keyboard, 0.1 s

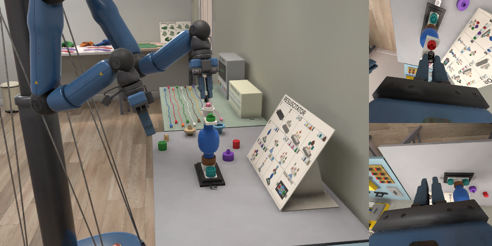R -117 391 1064, 32 94 -11, -18 17 97, 12. L 67 335 1254, 8 94 -33, 98 0 22, 14. Base. Camera 623, -1 33 94, 100 3 0

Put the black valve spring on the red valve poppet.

L> f2 x5
